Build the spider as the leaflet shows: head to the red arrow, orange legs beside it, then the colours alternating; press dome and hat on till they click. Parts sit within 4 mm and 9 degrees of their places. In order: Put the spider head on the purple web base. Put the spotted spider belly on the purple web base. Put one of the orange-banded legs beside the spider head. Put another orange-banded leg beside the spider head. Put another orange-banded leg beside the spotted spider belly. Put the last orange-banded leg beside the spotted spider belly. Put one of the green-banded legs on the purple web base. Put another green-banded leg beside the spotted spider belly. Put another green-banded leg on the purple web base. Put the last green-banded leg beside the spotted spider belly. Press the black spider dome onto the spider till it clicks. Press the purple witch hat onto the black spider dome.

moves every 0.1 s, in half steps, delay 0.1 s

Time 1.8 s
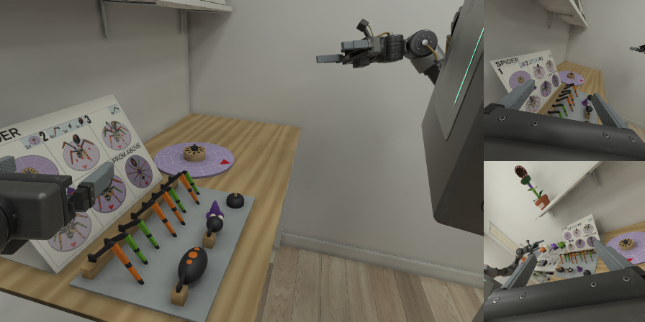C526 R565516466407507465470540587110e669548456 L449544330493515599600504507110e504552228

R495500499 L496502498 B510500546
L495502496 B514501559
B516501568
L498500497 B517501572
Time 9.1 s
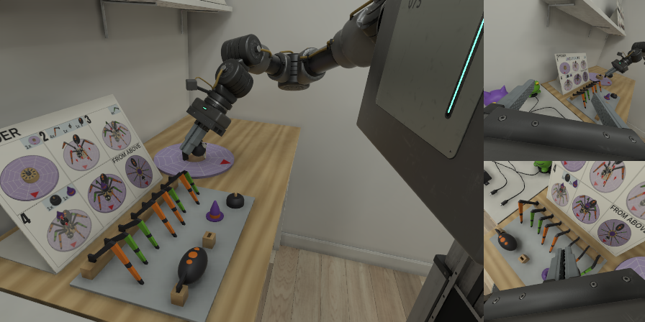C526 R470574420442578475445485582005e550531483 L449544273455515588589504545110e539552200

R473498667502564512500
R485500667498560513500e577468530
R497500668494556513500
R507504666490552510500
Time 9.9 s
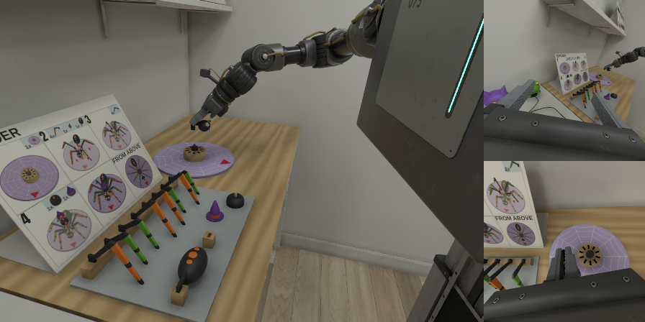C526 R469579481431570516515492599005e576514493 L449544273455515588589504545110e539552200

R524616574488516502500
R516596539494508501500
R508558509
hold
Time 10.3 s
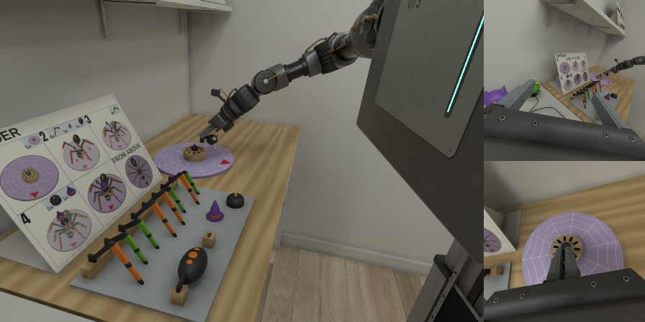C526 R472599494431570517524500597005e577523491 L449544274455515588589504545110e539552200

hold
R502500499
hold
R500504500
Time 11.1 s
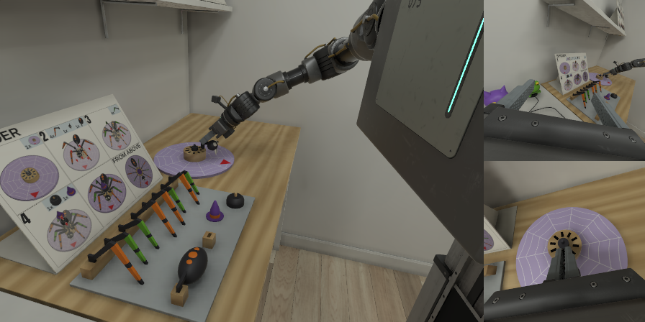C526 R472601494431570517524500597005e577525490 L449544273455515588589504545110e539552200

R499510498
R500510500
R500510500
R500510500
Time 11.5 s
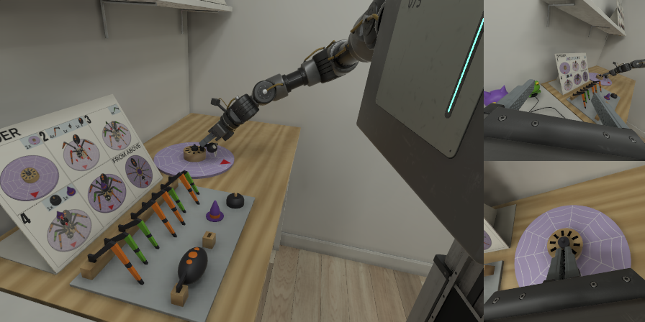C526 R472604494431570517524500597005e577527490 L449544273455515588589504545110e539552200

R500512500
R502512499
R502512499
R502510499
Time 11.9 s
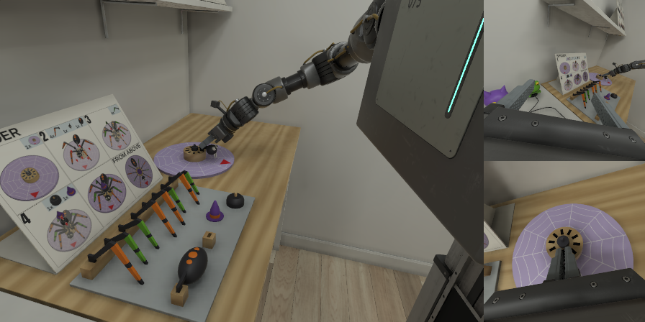C526 R472605494431570517524500597005e577528489 L449544273455515588589504545110e539552200

R502512499
R503508501
hold
hold
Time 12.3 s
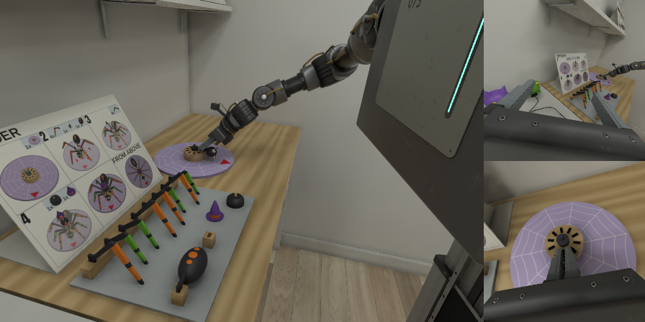C526 R472607494431570517524500597005e577530489 L449544273455515588589504545110e539552200

hold
R502500499500500500510
R503498501500500500509
hold
R498492501
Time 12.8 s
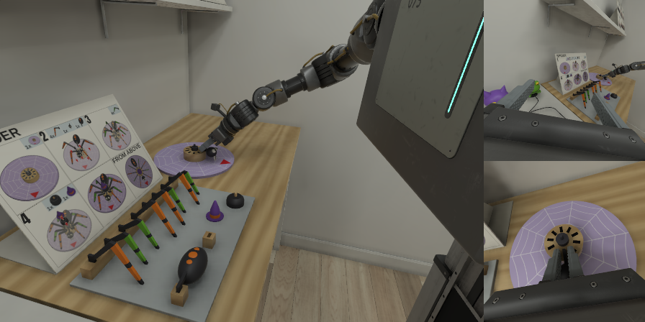C526 R472607494431570517524500597014e577529489 L449544273455515588589504545110e539552200

R497474499
R497446499
R494410494500502500500
R486384483498504501500
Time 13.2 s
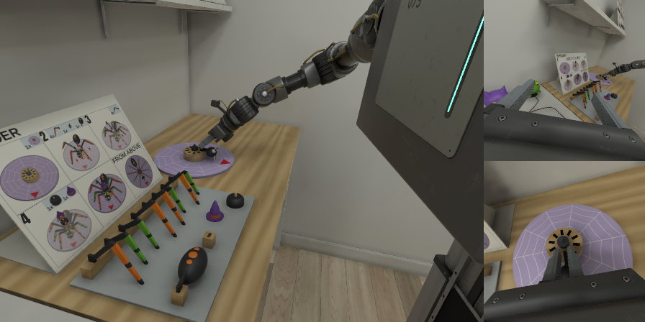C526 R472601494431570517525500597014e577523491 L449544273455515588589504545110e539552200

R465378458496508500500
R446394434493514499500
R430434413491520500500
R423468401489522501500
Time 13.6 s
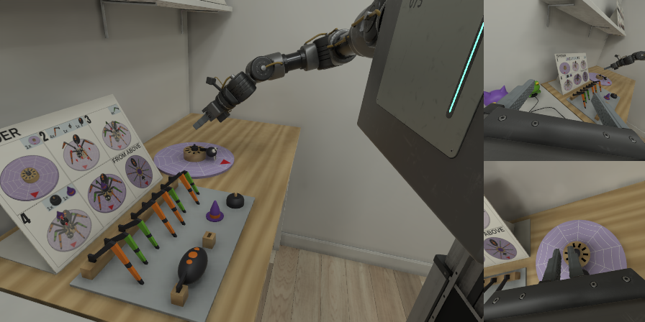C526 R465580485432570520531503595014e570522491 L449544273455515588589504545110e539552200

R426498395486522499500
R432504393486524499500
R440508391485524497500
R448508392485524495500
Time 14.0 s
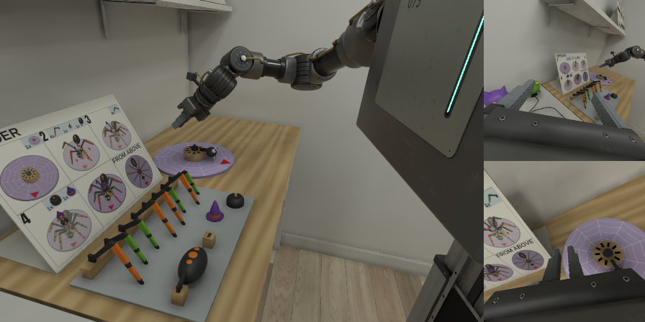C526 R452579466435572524545511589014e549538480 L449544273455515588589504545110e539552200

R455510392484524493500e375520426
R463510395484524493506e379490433
R470512399484524493500e386454450
R478512409484522493500e395424461
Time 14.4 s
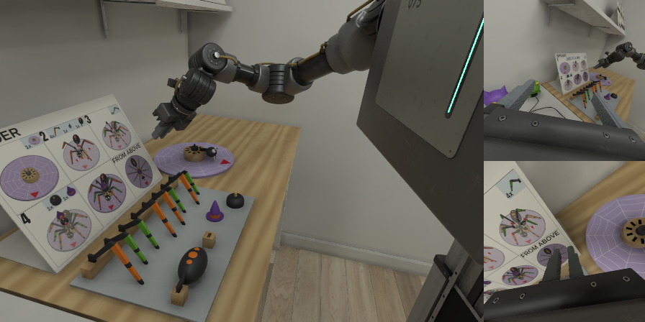C526 R443581446441577525558518579020e526538467 L449544273455515588589504545110e539552200

R485512409483522491500e398404462
R492514405481524490500e401402448
R498516400480526489500e407412433
R503516400481528488500e415426424
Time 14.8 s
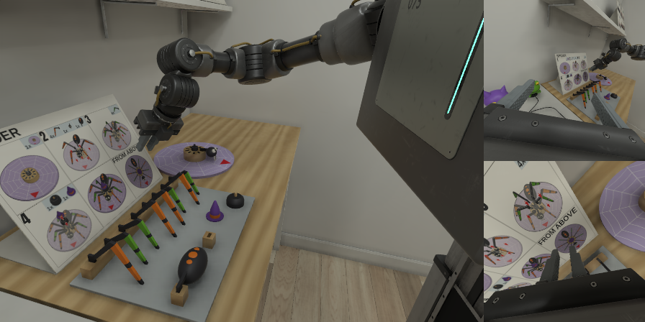C526 R440583428449582524570524567020e508521458 L449544273455515588589504545110e539552200

R509514398480528486500e425438416
R515514397480528486500e435450415
R523514395480528486500e444456414
R529516394480528486500e452456415
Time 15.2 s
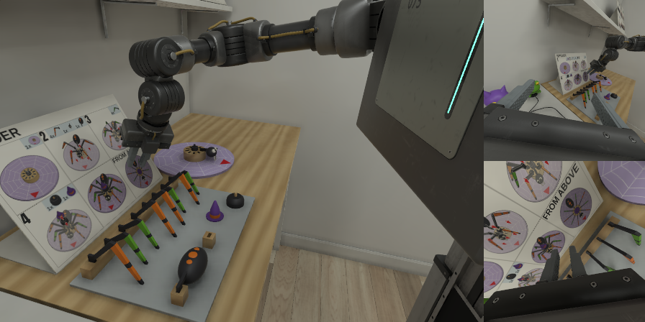C526 R441586409460589522583525551020e495511443 L449544273455515588589504545110e539552200

R535514392479528484500e458452418
R541514394479528484500e464454417
R549512396479530484500e471458420
R554512398482530485500e475458420
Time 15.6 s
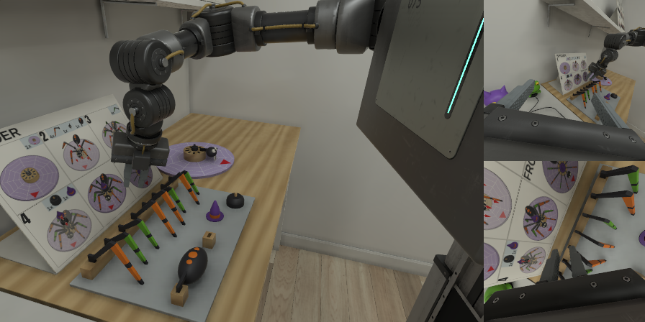C526 R448589389472595516592522531020e488502428 L449544273455515588589504545110e539552200

R562510398482532485500e479456418
R567508395482532485500e482462420
R574506396483534482500e489478428
R581506396483536482500e492490433
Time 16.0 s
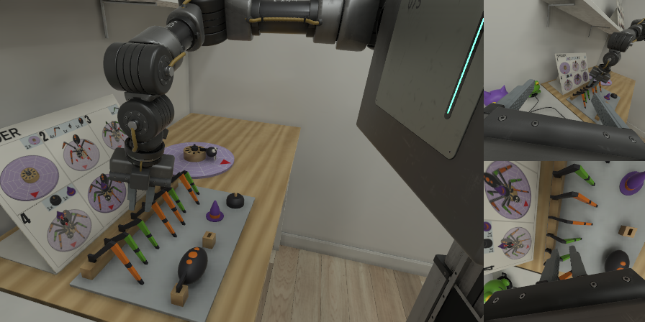C526 R459591369484598510598516509020e484496413 L449544273455515588589504545110e539552200

R588510399486536483500e495504434
R591514402487536485500
R582522414489530485500
R567530432491526489500
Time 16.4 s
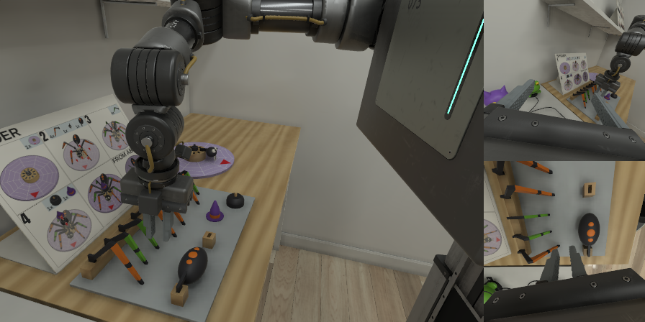C526 R475593350496600503599505485020e483499401 L449544273455515588589504545110e539552200

R543534459493516492500
R523532480
R506520494499502498500
R502510499
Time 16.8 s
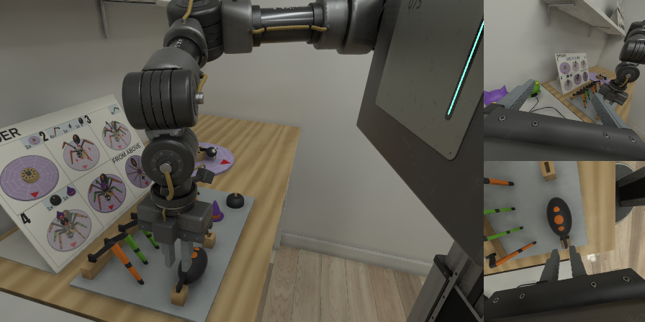C526 R483599343500600500597500476020e484505397 L449544273455515588589504545110e539552200

hold
hold
hold
R500510500
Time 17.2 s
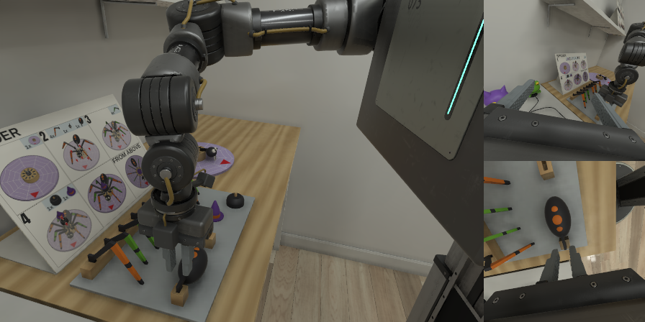C526 R483600342500600500597500475020e484505397 L449544273455515588589504545110e539552200

R500522500
R502536499
R501542497
R502542499
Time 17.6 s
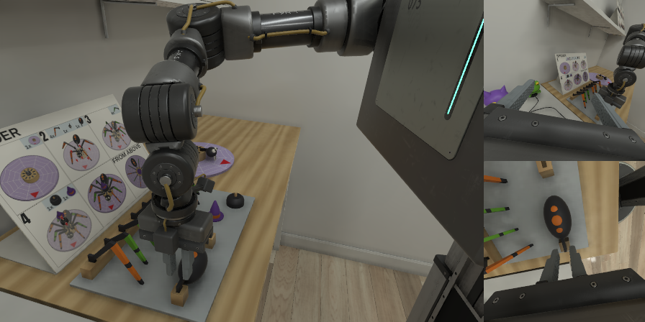C526 R483604342501600500597499475020e484509396 L449544273455515588589504545110e539552200

R500532500
R501518502
hold
hold
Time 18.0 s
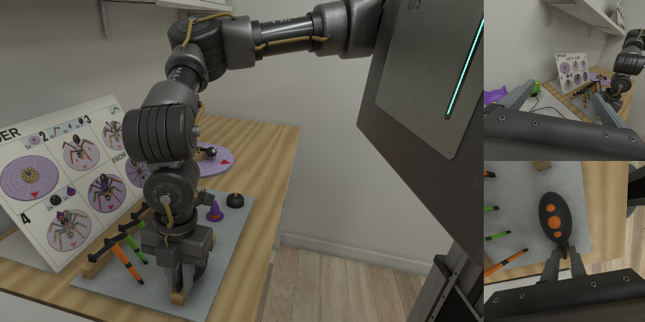C526 R483610342501600500597500476020e485513396 L449544273455515588589504545110e539552200

R500500500500500500480
hold
hold
hold
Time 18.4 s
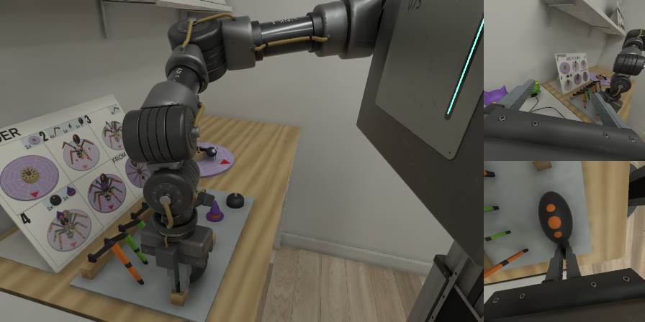C526 R483610342501600500597500475005e485513396 L449544273455515588589504545110e539552200

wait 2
R500472500
R499440503e492450507
R498400513498496501500e489418520
R496382530500492500500e491386533
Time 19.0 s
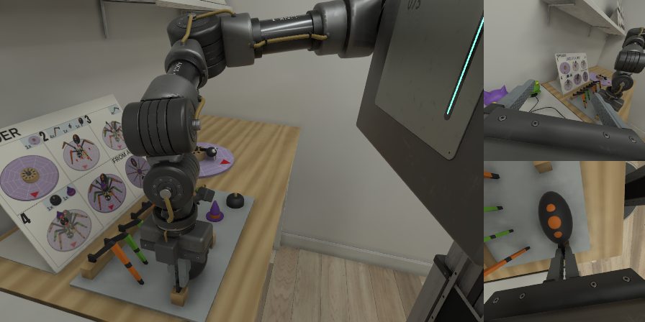C526 R483603342500600500597500476005e484505397 L448544273455515588589504545110e539552200

R489390566500480500500e497386564
R482416602502472499500
R478456635502462499500
R476484652502458499500
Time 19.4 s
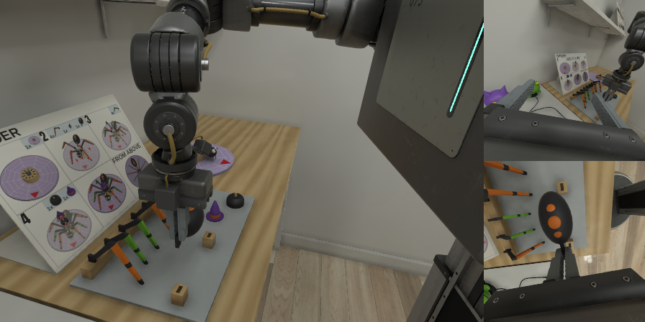C526 R481584355500600500599500489005e484488413 L449544273455514588589504545110e539551201

R474498657499454498500
R475498655500456500500
R474498653500456500500
R475500655503454501500
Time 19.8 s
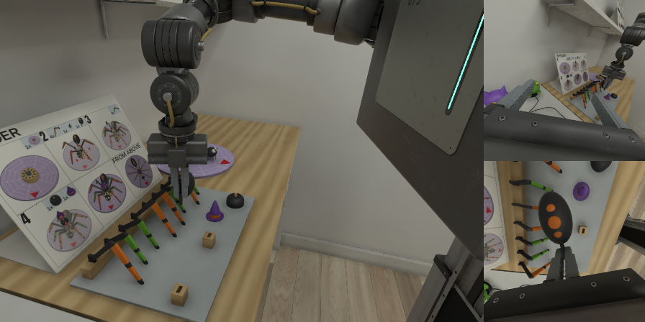C526 R476583385500600499598500518005e492485439 L448544273455515588589504545110e539551201

R473500656502454499500
R473500656500456500500
R473500656500456500500
R475500655501454502500e560492574
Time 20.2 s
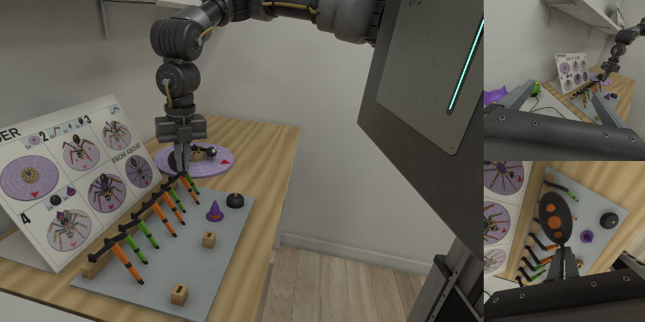C526 R471584414500600499589500545005e504485459 L449544273455515588589504545110e539551201

R474498653501454502500e554490559
R474498653501454502500e551504554
R472498654501454502500e550520552
R473500656503454501500e538518538
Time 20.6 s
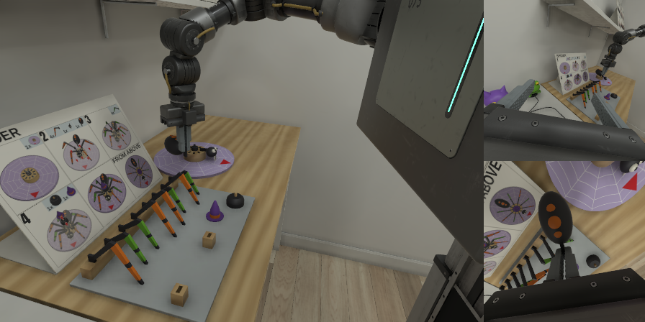C526 R467583443500600500572500570005e515485470 L449544273455515588589504545110e539552200

R473500656503456501500e526518525
R473500656501454502500e510516510
R475514650501456502500e497536499
R474530648501456502500e476548482
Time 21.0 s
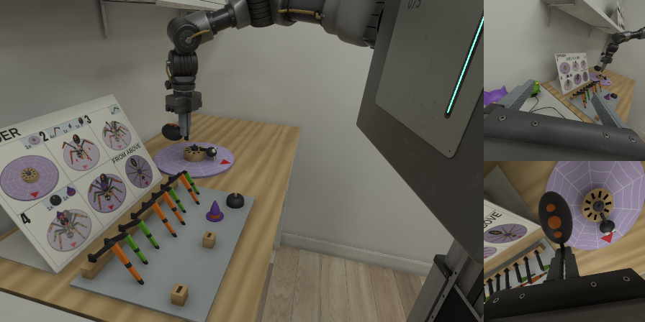C526 R462584472500600499549501587005e518489473 L449544273455515588589504545110e539552200

R476562628503462501500e455574461
R480586603503470501500e443594440
R487592562503480501500
R492574530503488501500
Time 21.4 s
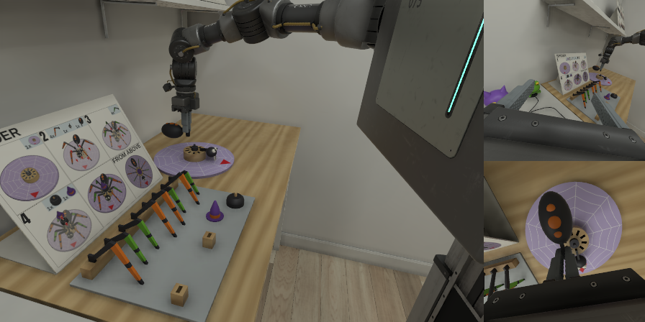C526 R459596495500600499528501596005e508505464 L449544273455515588589504545110e539552200

R497544506
R500522500
hold
hold
